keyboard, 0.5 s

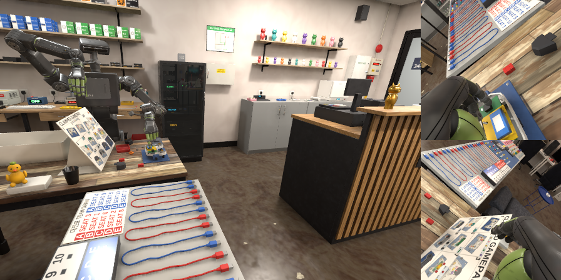R -710 137 1132, 0 100 0, 41 0 -91, 96, tips 15 -12 123, 21 106 124, 4 106 125, -13 107 122, -28 104 102. L -355 421 1123, 0 100 1, -36 -1 93, 40, tips 15 -9 124, 15 -84 125, 6 -43 74, -10 -40 66, -21 -39 59. Base. Camera 1244, 1 32 95, 100 -4 0

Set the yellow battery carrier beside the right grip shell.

L> d1 f11 s1 l1 x1
